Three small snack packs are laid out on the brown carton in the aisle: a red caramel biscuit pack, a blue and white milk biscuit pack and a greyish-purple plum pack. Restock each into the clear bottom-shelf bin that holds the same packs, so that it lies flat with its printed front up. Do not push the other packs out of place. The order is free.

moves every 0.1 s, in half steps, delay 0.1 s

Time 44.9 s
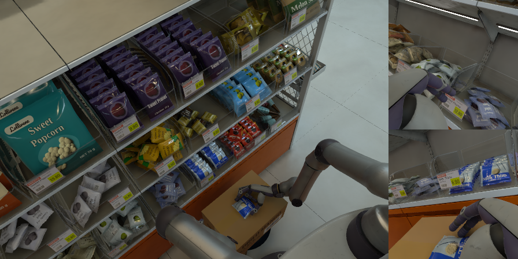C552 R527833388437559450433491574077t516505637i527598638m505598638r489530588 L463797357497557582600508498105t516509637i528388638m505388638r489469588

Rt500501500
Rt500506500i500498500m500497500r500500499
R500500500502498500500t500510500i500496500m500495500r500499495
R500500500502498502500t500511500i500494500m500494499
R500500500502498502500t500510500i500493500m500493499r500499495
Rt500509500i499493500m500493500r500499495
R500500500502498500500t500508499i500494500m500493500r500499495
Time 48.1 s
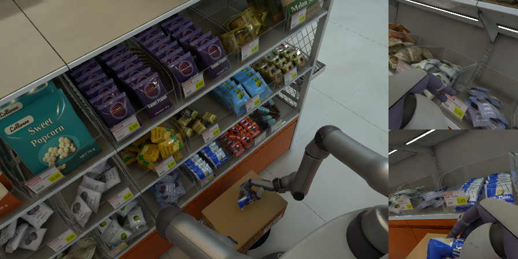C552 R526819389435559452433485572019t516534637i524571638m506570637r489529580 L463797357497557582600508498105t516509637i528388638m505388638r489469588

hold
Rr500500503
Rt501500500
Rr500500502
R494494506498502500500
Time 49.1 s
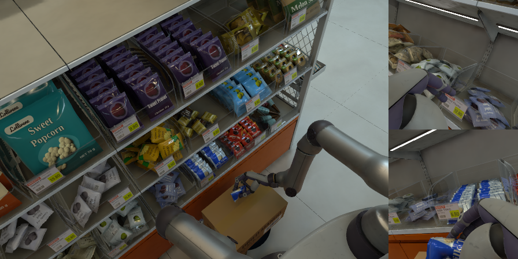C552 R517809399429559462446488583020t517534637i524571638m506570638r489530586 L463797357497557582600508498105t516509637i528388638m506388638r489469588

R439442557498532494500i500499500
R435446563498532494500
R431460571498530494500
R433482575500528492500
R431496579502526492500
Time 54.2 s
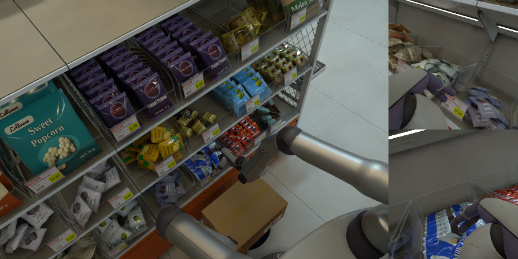C552 R491798425422562495487492599101t517493637i528610638m505610638r489531588 L463797357497557582600508498105t516509637i528388638m505388638r489469588

R565500429500494502500
R565498441498492504500
R567498453498490506500
R562502465498490504500
R556502473500490504500
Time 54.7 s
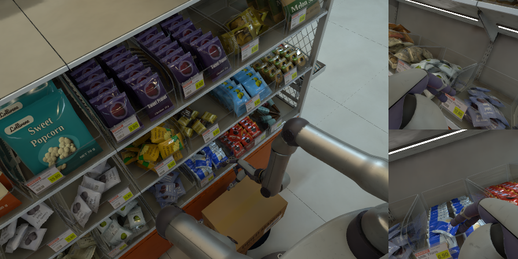C552 R510797407420559489480491598101t517492637i528610638m506610638r489531588 L463797357497557582600508498105t516509637i528388638m505388638r489469588

R546500481500492504500
R536500484498494504500
R520500492
hold
hold
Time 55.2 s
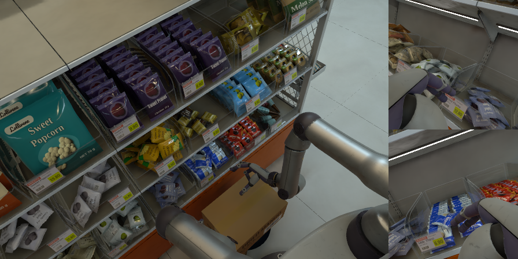C552 R520797403419557485476491597101t517492637i528610638m506610638r489531588 L463797357497557582600508498105t516509637i528388638m506388638r489469588

hold
hold
hold
hold
hold
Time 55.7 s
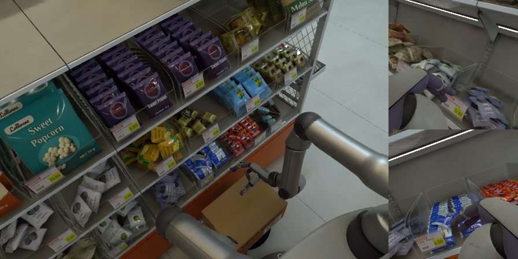C552 R520797403419557485476491597101t517492637i528610638m505610638r489531588 L463797357497557582600508498105t516509637i528388638m505388638r489469588

hold
hold
hold
hold
hold
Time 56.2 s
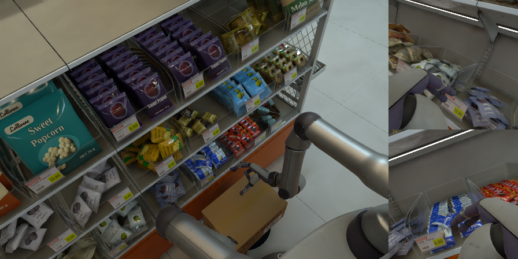C552 R520797403419557485476491597101t517492637i528610638m505610638r489531588 L463797357497557582600508498105t516509637i528388638m506388638r489469588

done
